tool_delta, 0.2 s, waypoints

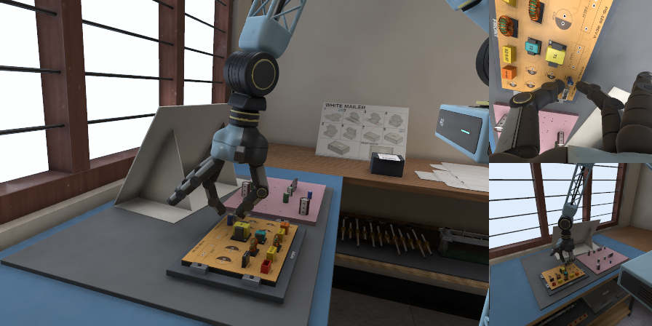R -13 253 654, -9 100 2, -99 -9 6, 20, tips 0 -23 176, 30 119 162, 0 21 178, -30 119 161. Base. Camera 330, 1 23 97, 100 -6 0

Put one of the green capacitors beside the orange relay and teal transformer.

R475485487502499518504t500498500i500505496m500501500r500504497 B500500500
